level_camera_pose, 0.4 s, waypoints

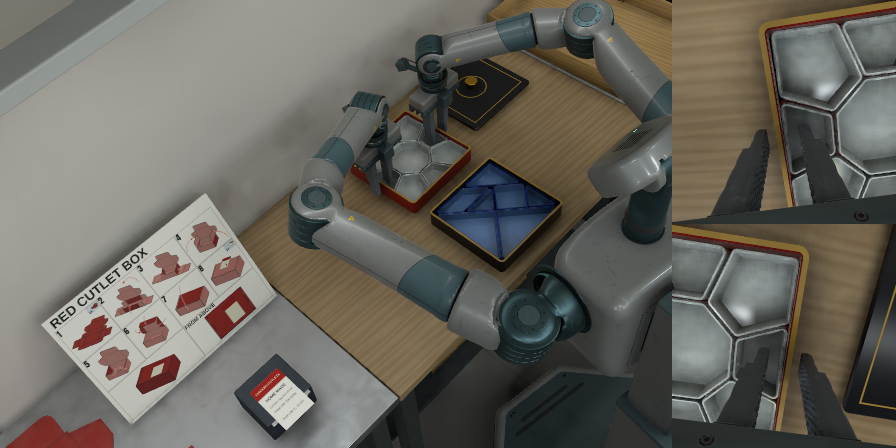R 24 1501 1355, 0 100 0, 70 0 72, 33. L -119 1502 1207, 0 100 0, 70 0 72, 33. Base. Camera 2419, -12 80 59, 99 15 0
R506875589500600500570500572033 L470875552500600500570500572033 B500500500

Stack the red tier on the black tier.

R506876589500600500570500571009 L470876552500600500570500572009
